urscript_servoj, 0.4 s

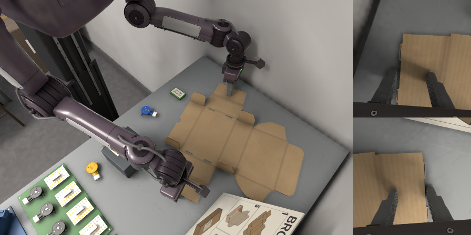R joints 0 -4 0 83 -6 -77 5, 468 -169 16, 10 10 -99, 3 -100 -9, 44. L joints -1 -2 18 84 -26 -77 10, 451 281 16, 11 -9 -99, 4 -99 9, 45. Torso joints 887. Base. Camera 567 -350 749, -28 46 -84, 87 49 -2
servoj([0.0013, -0.0734, -0.0027, 1.4431, -0.1056, -1.3392, 0.0796]) # right
rq_move(154) # right
servoj([-0.0107, -0.0273, 0.3183, 1.4641, -0.4490, -1.3456, 0.1675]) # left
rq_move(151) # left
set_torso([0.887])
set_base([0.000, 0.000, 0.0000])

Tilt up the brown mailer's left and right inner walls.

servoj([0.0054, -0.0738, -0.0213, 1.4355, -0.0995, -1.3382, 0.0855]) # right
servoj([-0.0112, -0.0289, 0.2991, 1.4597, -0.4396, -1.3411, 0.1750]) # left
rq_move(153) # left
set_base([0.000, 0.000, 0.0001])
